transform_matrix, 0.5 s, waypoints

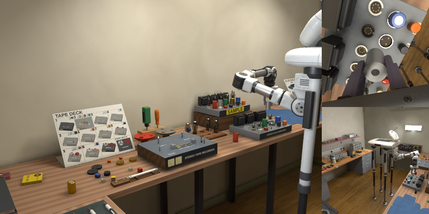R 632 -261 202, 1 0 -100, -85 -52 0, 32. Base. Camera -560 1444 610, 81 -55 -21, -57 -82 -3
matrix: 0.524 -0.851 0.006 0.632 -0.851 -0.524 -0.003 -0.261 0.006 -0.003 -1.000 0.202; gripper: 0.032
base: 0.000 0.000 0.000

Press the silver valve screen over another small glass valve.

matrix: 0.659 -0.752 0.003 0.608 -0.752 -0.659 -0.005 -0.139 0.006 0.002 -1.000 0.152; gripper: 0.000
